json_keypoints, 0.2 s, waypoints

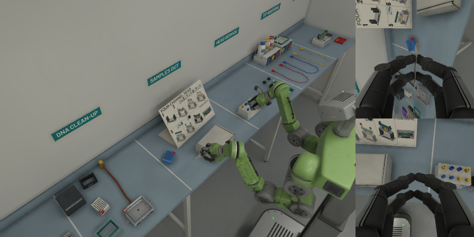R 546 -249 248, 60 1 -80, 5 -100 3, 0, tips 18 -5 146, 18 8 146, -18 5 146, -18 -8 146. L 543 250 259, 70 -4 -71, -71 4 -71, 0, tips 19 6 145, 18 -5 145, -18 -5 145, -18 5 145. Base. Camera 41 995 1429, 48 -52 -71, -76 -65 -5
{"right": {"points": [474.3, -250.2, 344.5, 545.6, -239.0, 248.1, 546.6, -259.0, 248.6], "thumb": [18.3, -5.4, 145.9], "index": [18.4, 7.6, 146.3], "middle": [-18.4, 4.7, 145.9], "ring": [-18.4, -8.3, 146.0]}, "left": {"points": [458.5, 255.1, 344.1, 536.0, 250.8, 252.1, 550.2, 250.0, 266.2], "thumb": [18.6, 6.2, 145.2], "index": [18.4, -4.5, 145.1], "middle": [-18.4, -5.2, 145.3], "ring": [-18.4, 5.4, 145.4]}, "base": [0.0, 0.0, 0.000]}

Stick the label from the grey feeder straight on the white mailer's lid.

{"right": {"points": [473.4, -251.7, 344.6, 544.7, -240.4, 248.2, 545.8, -260.3, 248.8], "thumb": [18.3, -2.9, 144.4], "index": [18.4, 3.6, 145.0], "middle": [-18.4, 1.3, 144.4], "ring": [-18.4, -5.1, 144.9]}, "left": {"points": [457.6, 253.7, 344.8, 535.2, 249.5, 252.8, 549.3, 248.7, 267.0], "thumb": [18.6, -8.0, 137.5], "index": [18.4, 18.0, 131.6], "middle": [-18.4, 18.1, 131.8], "ring": [-18.4, -17.4, 132.4]}, "base": [-0.1, -0.2, 0.000]}
